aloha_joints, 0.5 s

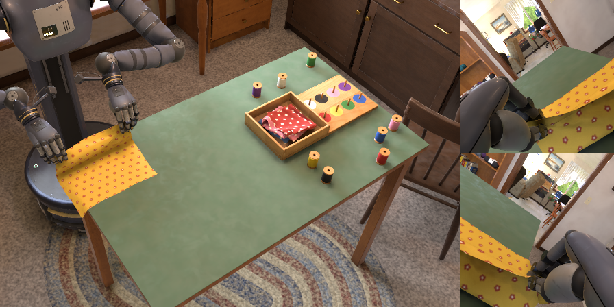R joints 57 63 -71 129 14 -59 77, 533 -199 87, 43 12 -90, 90 6 43, 0, tips 14 43 124, 20 52 126, 3 51 125, -13 47 122, -28 49 110. L joints 49 25 -65 120 2 -84 67, 531 10 87, 42 -12 -90, -89 10 -43, 0, tips 14 -41 124, 20 -52 126, 3 -48 126, -13 -47 122, -28 -49 109. Torso joints 641. Base. Camera 1642 -440 1310, -51 42 -75, 59 81 4
[0.858, 0.432, -1.131, 2.102, 0.037, -1.472, 1.161, 0.00, 0.014, -0.041, 0.124, 0.020, -0.052, 0.126, 0.003, -0.048, 0.126, -0.013, -0.047, 0.122, -0.028, -0.049, 0.109, 0.991, 1.103, -1.248, 2.245, 0.251, -1.030, 1.346, 0.00, 0.014, 0.043, 0.124, 0.020, 0.052, 0.126, 0.003, 0.051, 0.125, -0.013, 0.047, 0.122, -0.028, 0.049, 0.110, 0.641, 0.000, 0.000, 0.000]

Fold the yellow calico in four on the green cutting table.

[0.965, 0.369, -1.033, 1.888, 0.354, -1.480, 1.037, 0.00, 0.017, -0.062, 0.116, 0.019, -0.038, 0.120, 0.005, -0.041, 0.122, -0.013, -0.048, 0.122, -0.028, -0.049, 0.109, 1.152, 0.984, -1.244, 2.014, 0.664, -1.073, 1.100, 0.00, 0.017, 0.065, 0.115, 0.019, 0.038, 0.120, 0.004, 0.045, 0.122, -0.013, 0.047, 0.122, -0.028, 0.049, 0.110, 0.642, 0.000, 0.000, 0.000]
